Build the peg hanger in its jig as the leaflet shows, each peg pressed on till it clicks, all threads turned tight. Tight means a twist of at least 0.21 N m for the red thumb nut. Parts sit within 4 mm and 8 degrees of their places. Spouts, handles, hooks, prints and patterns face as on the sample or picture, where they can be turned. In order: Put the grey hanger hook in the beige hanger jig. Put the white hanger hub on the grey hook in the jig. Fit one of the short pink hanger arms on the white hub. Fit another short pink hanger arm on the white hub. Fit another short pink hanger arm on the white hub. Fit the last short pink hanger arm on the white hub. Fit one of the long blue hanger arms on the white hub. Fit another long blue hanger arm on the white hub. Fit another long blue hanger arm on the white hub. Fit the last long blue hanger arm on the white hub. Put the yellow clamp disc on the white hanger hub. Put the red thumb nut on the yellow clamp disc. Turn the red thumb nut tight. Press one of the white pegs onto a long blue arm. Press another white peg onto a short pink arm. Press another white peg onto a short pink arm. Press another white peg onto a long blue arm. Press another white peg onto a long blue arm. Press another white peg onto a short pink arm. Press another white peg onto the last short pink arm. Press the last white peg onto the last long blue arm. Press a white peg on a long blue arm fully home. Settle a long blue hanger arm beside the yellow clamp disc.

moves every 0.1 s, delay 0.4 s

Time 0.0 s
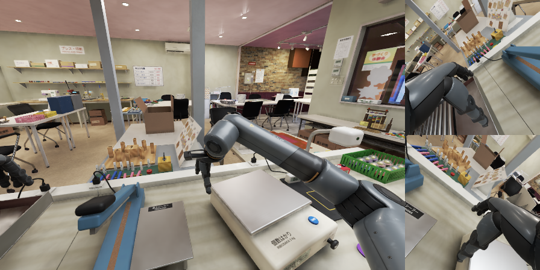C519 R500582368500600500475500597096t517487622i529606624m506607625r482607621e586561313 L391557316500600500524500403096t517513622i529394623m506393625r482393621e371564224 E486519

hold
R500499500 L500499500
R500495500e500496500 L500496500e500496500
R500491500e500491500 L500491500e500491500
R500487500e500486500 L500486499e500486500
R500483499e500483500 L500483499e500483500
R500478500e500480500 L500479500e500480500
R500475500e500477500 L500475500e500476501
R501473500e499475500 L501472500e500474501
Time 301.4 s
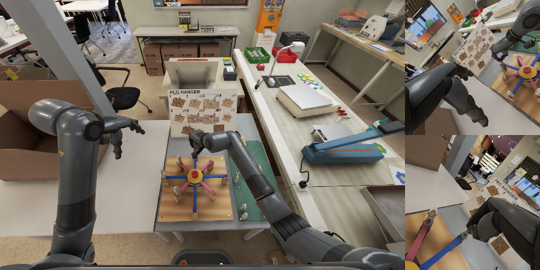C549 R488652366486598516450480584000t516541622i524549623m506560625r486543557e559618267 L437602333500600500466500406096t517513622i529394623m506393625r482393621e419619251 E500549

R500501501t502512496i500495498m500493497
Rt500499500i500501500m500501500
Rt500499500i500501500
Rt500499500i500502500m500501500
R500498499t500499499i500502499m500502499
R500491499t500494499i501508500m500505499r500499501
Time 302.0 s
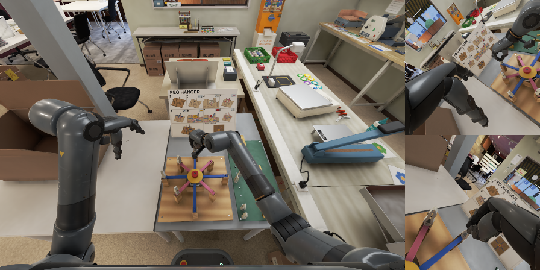C549 R488652366486598516450479584000t516540622i524550623m506560625r486543557e559618267 L437602333500600500466500406096t517513622i529394623m506393625r482393621e419619252 E500549

R501483498t500490500i501513501m500507499r500499505
R508478490m500505500
R516478479t501495501m500501500r500499505
R526488465500498499500i500502501m500497500r500499505
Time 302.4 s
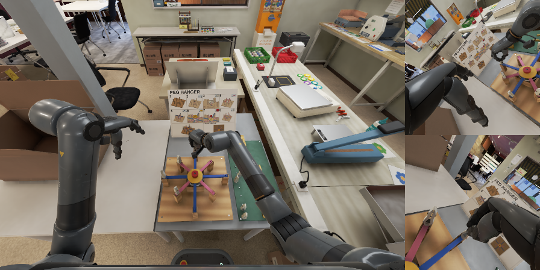C549 R488651366486598516450479584003t516537623i524552623m506562625r486543557e559618267 L437602333500600500466500406096t517513622i529394623m506393625r482393621e419619252 E500549

R534499455499497499500i500501501
R538508450499496499500t500500501r500499504e520509445
R539513449499495499500t500501501i500498500m500498500e508507435
R539516449499494499500t500503499i500497499m500498499e513501435
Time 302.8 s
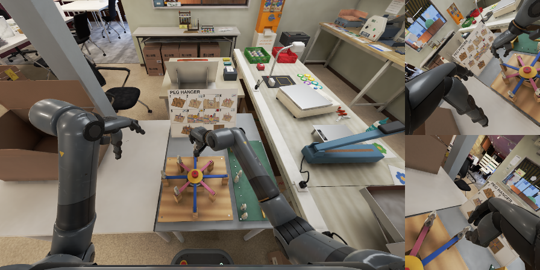C549 R492643362486598516450479584021t516528623i525564624m506568625r487542562e562619263 L437602333500600500466500406096t517513622i529394623m506393625r482393621e420619251 E500549

R538516449499495499500t502519494i499489497m500491496r500500498e524492442
R539517449499495498500t500503500i500499500m500499500r500499500e531484444
R540517449500495498500t502517495i499492498m500493498r500500498e532477445
R539518449500495499500t499492503i500504501m500503502r500500501e531472447
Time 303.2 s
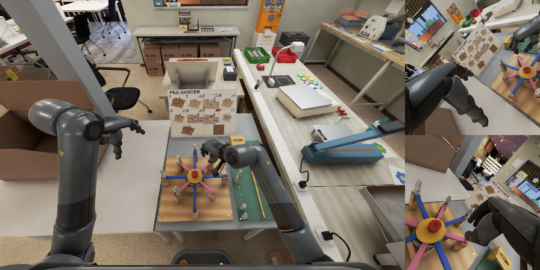C549 R507645342487598515446480582021t517528624i525565625m506565625r487540566e570623241 L436602333500600500466500406096t517513622i529394623m506393625r482393621e419619252 E500549

R538519450499495499500i500503501e529467451
R535519454499495499500e524465457
R531519459499496499500m500501501e519466465
R525519467e513472474
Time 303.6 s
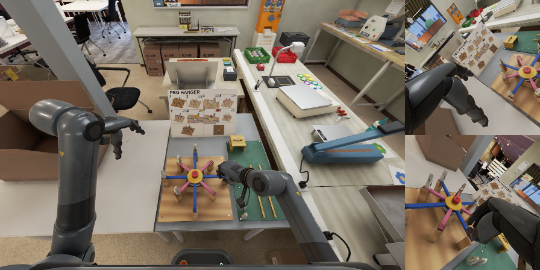C549 R522651323488598514440481578006t518538621i525559624m506560623r487540566e582617217 L437602333500600500466500406096t517513622i529394623m506393625r482393621e419619251 E500549

R519518476500499499500
R512517485
R506515492
R502512497
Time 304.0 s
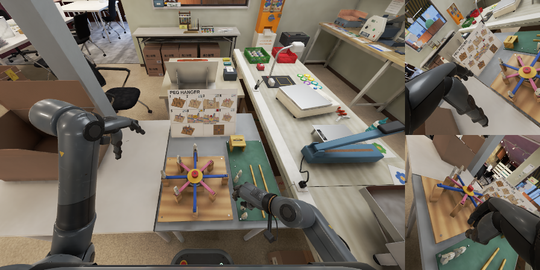C549 R539659300488598513434483573014t517532624i525562625m506562624r487540566e592602198 L437602333500600500466500406096t517513622i529394623m506393625r482393621e419619252 E500549

R500508500
hold
R500501500
hold
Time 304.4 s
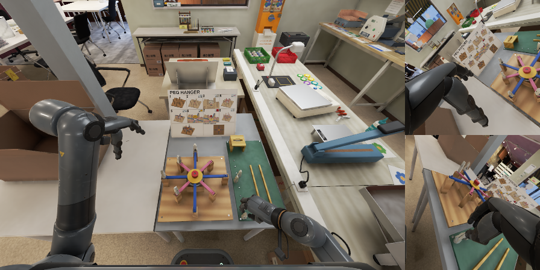C549 R545666293489599513433483572014t517531624i525562625m506562625r487540566e594597193 L437602333500600500466500406096t517513622i529394623m506393625r482393621e419619251 E500549

hold
hold
R500502500500498500500
R501505499500497501500
R501509499
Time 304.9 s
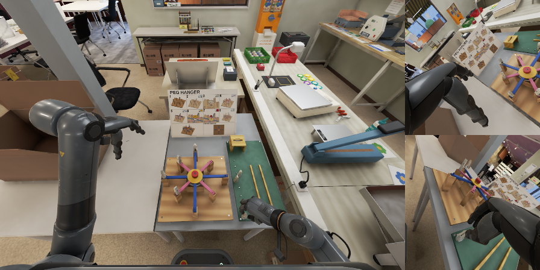C549 R545669292489599513433483572014t517531624i525562625m506562625r487540566e593597193 L437602333500600500466500406096t517513622i529394623m506393625r482393621e419619251 E500549

R500512499500499500500
R499511500
R499508500t500504500i500498500m500497500
R500505500t500506500i500495500m500495500
Rm500495500
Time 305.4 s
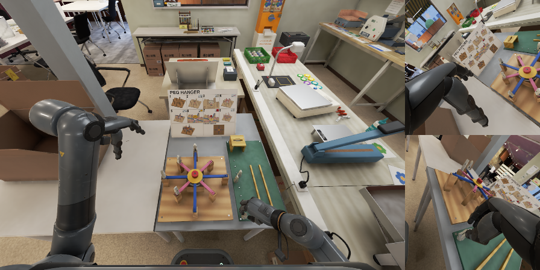C549 R545670292488599512431483570014t517531624i525562625m506562625r487540566e594598194 L437602333500600500466500406096t517513622i529394623m506393625r482393621e419619251 E500549

R500501500t500499500i500495500m500500499
Rt500498500i500495500m500501499
Ri500495500
Rt501510497i500497498m500495498
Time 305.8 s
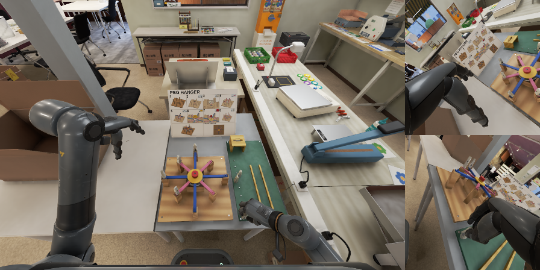C549 R545674292488599512431483570010t517534624i525560625m506560625r487540566e593599195 L437602333500600500466500406096t517513622i529394623m506393625r482393621e419619251 E500549

Rt503528489i499489495m500487495r500500498
Rt500501500i500499500m500501500r500500501
R500498500t501512496i499494498m500493497r500500499
R499490500t503528487i499486494m500484492r500500497
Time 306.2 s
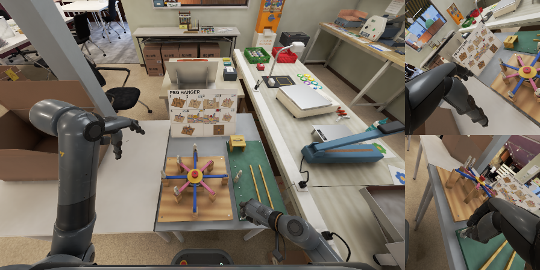C549 R545675292488599512431483570008t517533624i524555625m506560624r487540566e593599195 L437602333500600500466500406096t517513622i529394623m506393625r482393621e419619251 E500549

R497482500500498500500t506541474i498479488m500478487r500500497
R490475501500489500500t506539475i498481489m500478487r500500497
R482473502499478500500t507539476i498481490m500477487r500500497
R479477503499467501500
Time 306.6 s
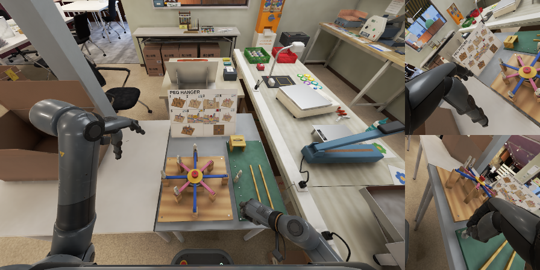C549 R545675292488599512431483570002t517538623i524551624m506560624r487540566e593599195 L437602333500600500466500406096t517513622i529394623m506393625r482393621e419619251 E500549

R479482504499459501500m500476487r500500497
R480485504500456501500t508539476i498480489m500475486r500500497
R479486504500455501500
R478487503499455500500
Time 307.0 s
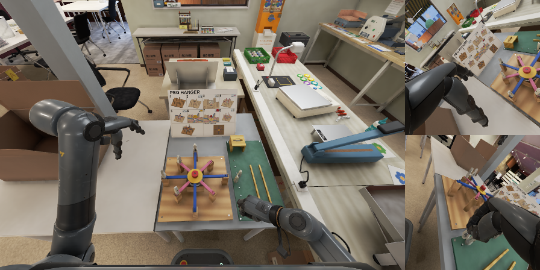C549 R540665293486599510420483558000t516541622i524548622m506560624r487540562e598598199 L437602333500600500466500406096t517513622i529394623m506393625r482393621e419619252 E500549

R478488503499456500500t509540476r500501498
R478488504499456501500e484511569
R477488504499455501500e475509569
R476489503499455500500m500475485r500502499e469505567
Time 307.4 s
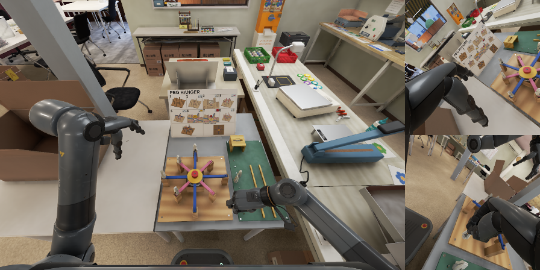C549 R531658293482598500402482501000t516540622i523547623m506559624r487540559e606602224 L436602333500600500466500406096t517513622i529394623m506393625r482393621e419619251 E500549

R475489503499455500500e465499565
R475489503500456500500e467486568
R475489503500456500500e466472571
R475490503500456500500e461464569
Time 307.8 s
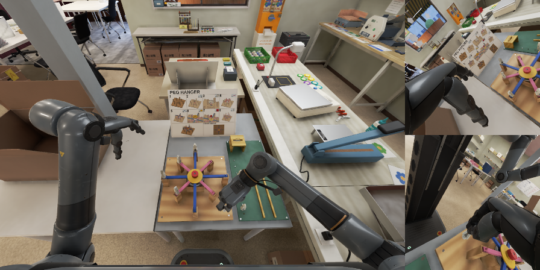C549 R522653294486598488422481441000t516540622i523547623m506559624r487541557e601606253 L436602333500600500466500406096t517513622i529394623m506393625r482393621e419619251 E500549

R475491503500457500500e453460561
R475491502500456499500e446457553
R474491502500458499500e441456542
R472493502500463500500e440461529
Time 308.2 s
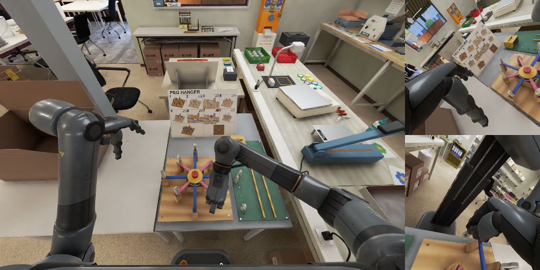C549 R513649295495598482468481407000t516540622i523547623m506559624r486543556e587601282 L437602333500600500466500406096t517513622i529394623m506393625r482393621e419619251 E500549

R471496502500471500500e444469516
R479502501500483500500e459480507
R488508501501494500500e477488503
R495509501501499501500e490495501
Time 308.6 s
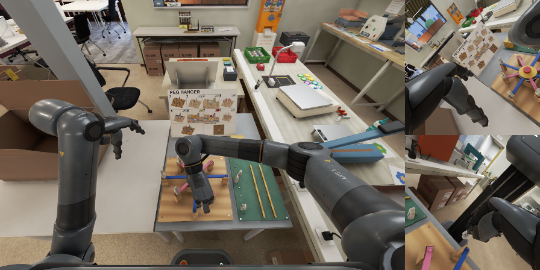C549 R502645296508598482531481407000t516540622i523547623m506559624r486543556e564583304 L437602333500600500466500406096t517513622i529394623m506393625r482393621e419619251 E500549

R499507500500500501500e495496501
R500504500
hold
hold
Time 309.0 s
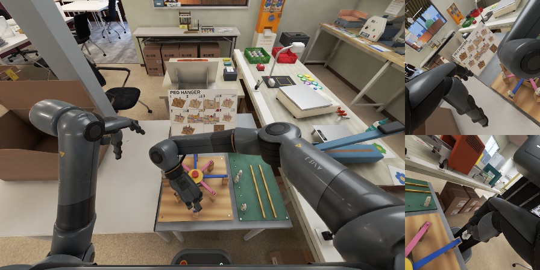C549 R492645297514598486562480424000t516540622i523547623m506559624r486543556e546573309 L437602333500600500466500406096t517513622i529394623m506393625r482393621e420619252 E500549

hold
Rt510540476m500474484
hold
hold
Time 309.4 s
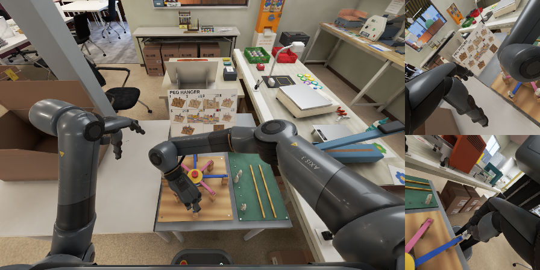C549 R492647297514598486562481424000t516540622i523547623m506559624r486543556e544572309 L437602333500600500466500406096t517513622i529394623m506393625r482393621e419619251 E500549

R501503500501501497500
R501506501502502495500
R500507501502502496500
R500506500
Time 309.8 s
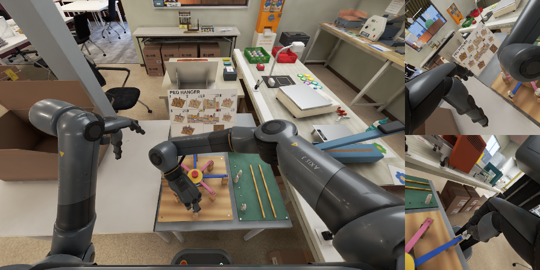C549 R492647297513598486562481424000t516540622i523547623m506559624r486543556e544572309 L437602333500600500466500406096t517513622i529394623m506393625r482393621e419619251 E500549

R500504498
R501502498
R502501499
R503501502
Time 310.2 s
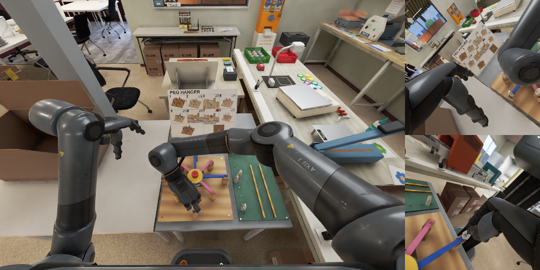C549 R492650297518598488559479422000t516540622i523547623m506559624r486543556e543573309 L437602333500600500466500406096t517513622i529394623m506393625r482393621e419619251 E500549

R501501503
R499501503
R497501501
R497501499
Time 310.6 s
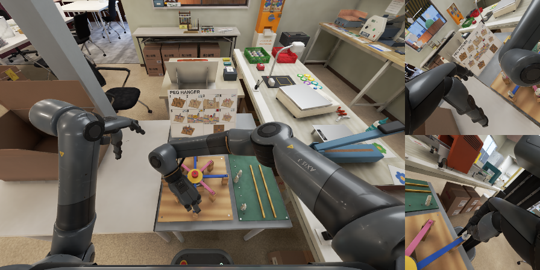C549 R492650297518598488559480422000t516540622i523547623m506559624r486543556e543574308 L437602333500600500466500406096t517513622i529394623m506393625r482393621e419619252 E500549

R499502497
R502502497
R503504499
R502506501
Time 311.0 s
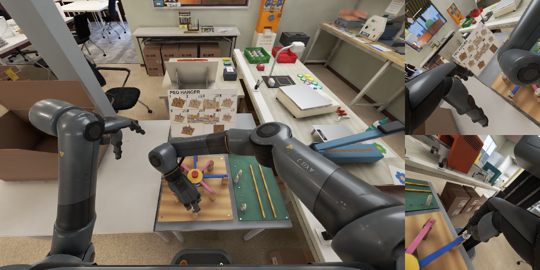C549 R492650298518598488559479422000t516540622i523547623m506559624r486543556e542574308 L437602333500600500466500406096t517513622i529394623m506393625r482393621e419619252 E500549

hold
hold
hold
hold
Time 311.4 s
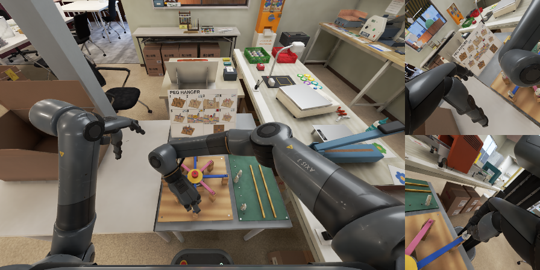C549 R492650297518598488559479422000t516540622i523547623m506559624r486543556e542574308 L437602333500600500466500406096t517513622i529394623m506393625r482393621e419619252 E500549

Rt511540476m500474484
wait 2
R500511501
R500517501
R501515501t507542474m500477488
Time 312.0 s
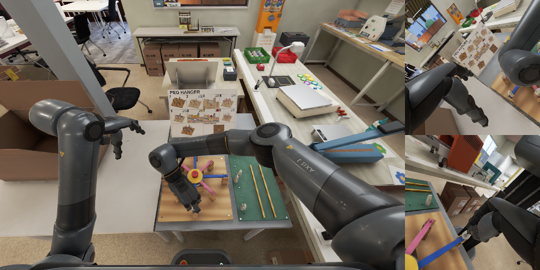C549 R492651297518598488559479422000t516540622i523547623m506559624r486543556e542574308 L437602333500600500466500406096t517513622i529394623m506393625r482393621e419619252 E500549

R501511501
R501508501
R501505501
R502501500
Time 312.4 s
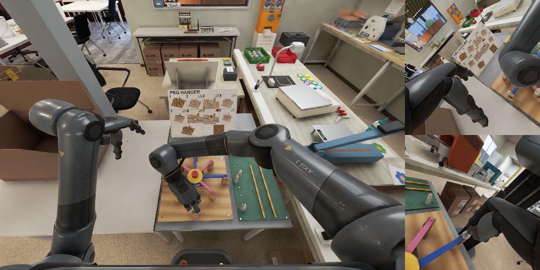C549 R492652298518598487559479422000t517540622i523547623m506559624r486543556e541575308 L437602333500600500466500406096t517513622i529394623m506393625r482393621e419619252 E500549

R502498500
hold
hold
R500499500
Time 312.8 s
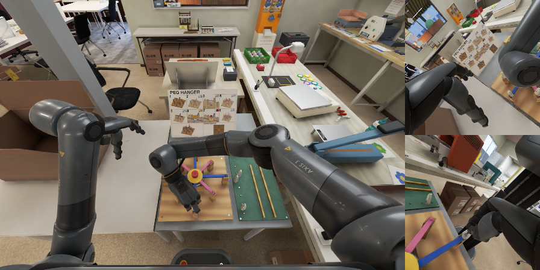C549 R492652298518598487559479422000t515541622i523547623m506560625r486543556e541575308 L437602333500600500466500406096t517513622i529394623m506393625r482393621e419619252 E500549

hold
hold
hold
R501500500500500501500t504523490i499490495m500487494
R502501500500500503500t500501500i500499500m500499500
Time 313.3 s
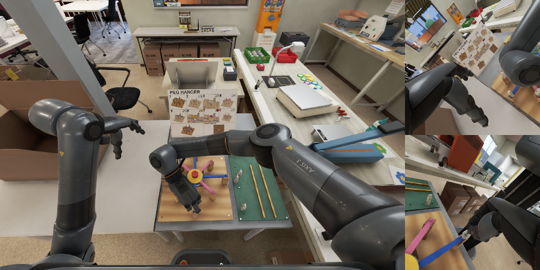C549 R492651297518598488559479422000t515541622i523547623m506560625r486543556e542574308 L437602333500600500466500406096t517513622i529394623m506393625r482393621e419619252 E500549

Rt500499500i500501500m500501500
Rt500499500i500502500m500502500
Rt500499499i500502499m500502499
R500499500t500499499i500503499m500502499
R500491500t501493500i501513501m500508499r500498504
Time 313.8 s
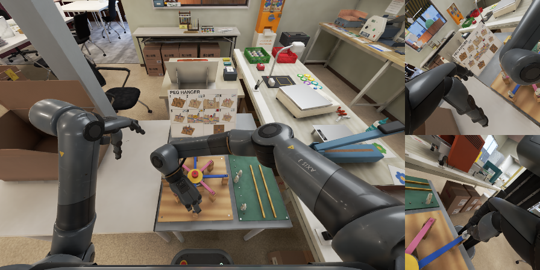C549 R493652297516598488559481422000t515539623i524548624m506561625r486543556e543574308 L437602333500600500466500406096t517513622i529394623m506393625r482393621e420619252 E500549

R502483501t502492501i501514502m500507500r500497506
R510479507500504500500i501512502m500504500r500498507e514481508
R518480514500510500500m500498500r500499506e525479508
R524488520500523501500m500496500r500500505e537489505
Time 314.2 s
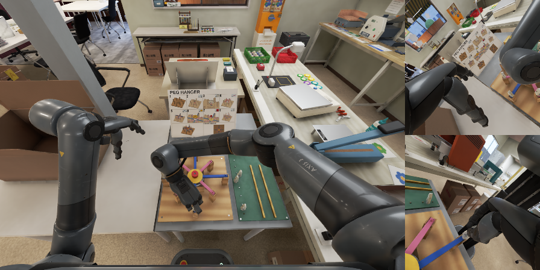C549 R493652297516598488560481422003t515537622i524550623m506563625r486543556e544574308 L437602333500600500466500406096t517513622i529394623m506393625r482393621e419619251 E500549

R527498522499534501500i500501500m500496500
R527504520499540501500
R525505518500542501500t500502500i500498500m500498500
R522506516501543500500t500504499i500497499m500498499
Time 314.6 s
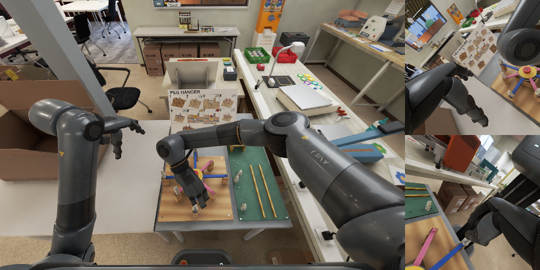C549 R498643302514598487551482416020t517529623i525564625m506568624r487540564e550568311 L437602333500600500466500406096t517513622i529394623m506393625r482393621e420619252 E500549

R521507516500543500500t502519494i499490497m500492497r500500498
R521508516500543501500t500504499i500498499m500498499r500500501
R522508516501542501500t502516494i499492497m500492497r500500498
R522508515501542501500t499491503i500504502m500502502r500500501
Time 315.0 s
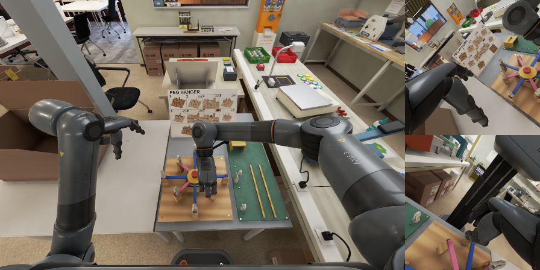C549 R508644310503598481495482402018t517530623i525564625m506565624r487540566e571569309 L436602333500600500466500406096t517513622i529394623m506393625r482393621e419619251 E500549

R521508515501542501500t501505499i500498500m500497500r500500499
R520508515501542500500t499489504i500505502m500504502r500500501
R520508515501543500500m500503501r500500501
R519509515501543501500i500504501
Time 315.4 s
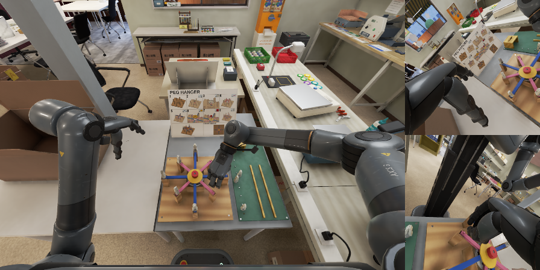C549 R516648317491598484437482424000t518543620i524557622m506558622r487540566e593570299 L437602333500600500466500406096t517513622i529394623m506393625r482393621e419619251 E500549

R519509515501542501500
R519510514501542500500
R519510515502542500500t500499500
R518510515502542499500
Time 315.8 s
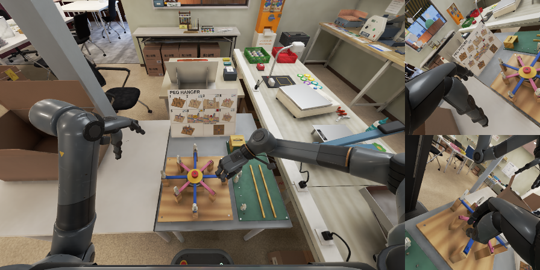C549 R524651323485598492407483469009t517536623i525560624m506561624r487540566e609570284 L437602333500600500466500406096t517513622i529394623m506393625r482393621e419619251 E500549

R517511515501543499500
R516511516501543500500
R517513517501540500500
R519516517501532499500
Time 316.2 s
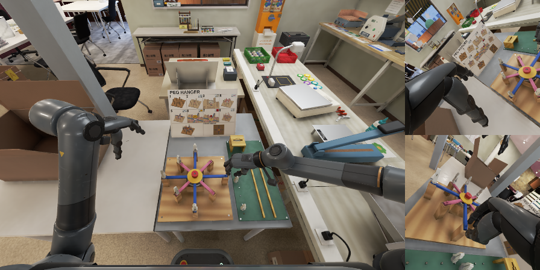C549 R532655330483598504406483530014t517532624i525562624m506562624r487540567e618568271 L436602333500600500466500406096t517513622i529394623m506393625r482393621e419619252 E500549

R518519514501523499500
R512518509501512499500
R505515505
R501511502
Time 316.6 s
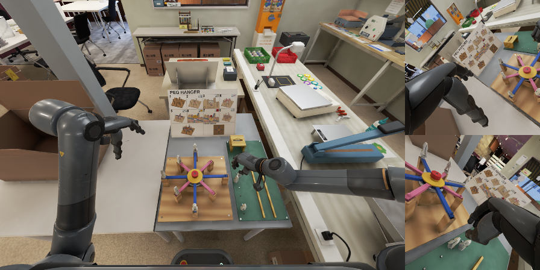C549 R542660338490598514446483582014t517532623i525562624m506562624r487540567e618561273 L437602333500600500466500406096t517513622i529394623m506393625r482393621e419619251 E500549

R499507501
hold
R500501500500500500500
hold
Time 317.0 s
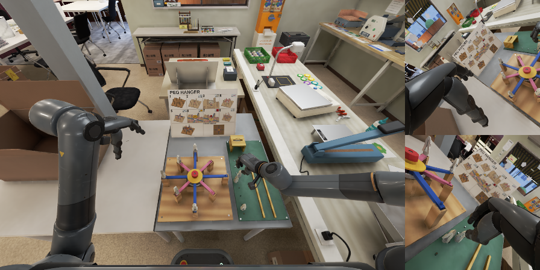C549 R546667342493598516460482590014t517532623i525562624m506562624r487540567e616566275 L436602333500600500466500406096t517513622i529394623m506393625r482393621e419619252 E500549

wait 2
R499502499
R499506499499500500500
R500510499
R500511500
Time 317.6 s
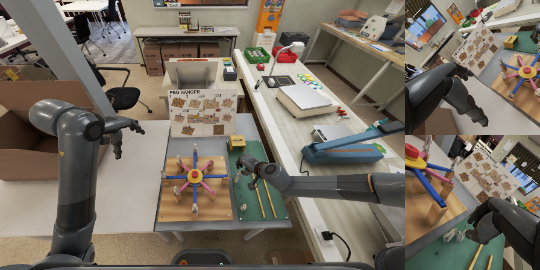C549 R546669342493598516459482590014t517532623i525562624m506562624r487540567e616568275 L437602333500600500466500406096t517513622i529394623m506393625r482393621e419619251 E500549

R500510500
R500508499t500502500i500498500m500498500
R500505500t500505500i500496500m500496500
R500503500i500495500m500496500
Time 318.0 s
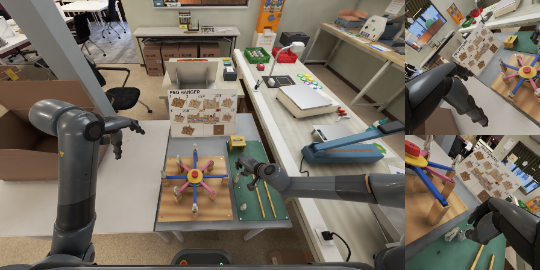C549 R546671342493599515459483590014t517532623i525562624m506562624r487540567e616569275 L437602333500600500466500406096t517513622i529394623m506393625r482393621e419619251 E500549

Rt500504500i500495500m500495500
Rt500499500i500495500m500501500
Ri500495500m500501500
Rt500501500i500498500m500499500
